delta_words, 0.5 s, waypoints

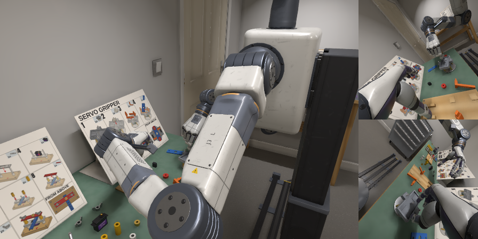R 52 503 880, -15 99 7, -55 -2 -84, 21, tips 15 22 125, 15 72 126, 7 43 74, -10 40 65, -22 39 59. L -127 436 704, 9 91 39, -21 40 -89, 96, tips 15 12 123, 21 -106 124, 4 -106 125, -13 -107 122, -28 -104 102. Base. Camera 596, 0 39 92, 100 1 0

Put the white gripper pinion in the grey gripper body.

R right 36 down 1 away 71 tipnear 10 cw 32 tipright 9 open 3t500497500i500502500m500500500r500500501l500500501 L right 0 B500500500
